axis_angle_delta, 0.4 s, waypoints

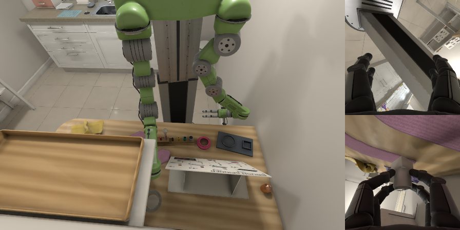R 458 -398 883, -19 -78 -59, 97 -5 -25, 28, tips 19 -22 146, 18 22 145, -18 21 146, -18 -21 145. L 45 226 725, -45 -74 -50, 37 -67 65, 126, tips 18 74 147, 18 -74 147, -18 -74 147, -18 74 147. Base. Camera 725 -119 1706, -59 5 -81, 13 99 -3

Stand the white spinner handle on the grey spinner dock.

right position: -3.4 2.6 3.5; rotation: -0.18 0.68 0.71 37.1; gripper: 1.3; thumb: 0.0 1.4 -0.5; index: 0.0 -2.2 -0.8; middle: 0.0 -2.1 -0.8; ring: 0.0 2.1 -0.8
left position: 0.0 0.0 0.0; rotation: 0.52 -0.72 -0.47 0.6
base: 0.0 0.0 0.0
